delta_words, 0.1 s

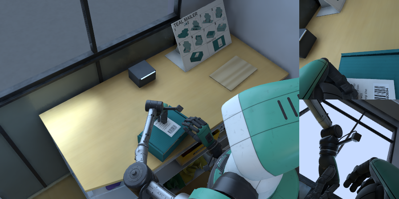R 161 1081 703, -74 21 64, -16 -98 13, 22, tips 15 28 124, 21 66 125, 4 66 125, -13 66 121, -27 68 110. L 67 1116 757, 11 98 -17, -15 -15 -98, 0, tips 13 -42 124, 21 -47 125, 4 -48 123, -12 -48 120, -28 -53 109. Base. Camera 1205, 0 78 62, 100 0 0

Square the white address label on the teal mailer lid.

R right 14 up 10 away 28 tipaway 0 open 5t500498500i500502500m500503500r501503500l500502500 L right 13 down 3 near 11 tipnear 1 ccw 4 tipright 1t505479491i499508496m500501501r500497501l500500500 B500500500
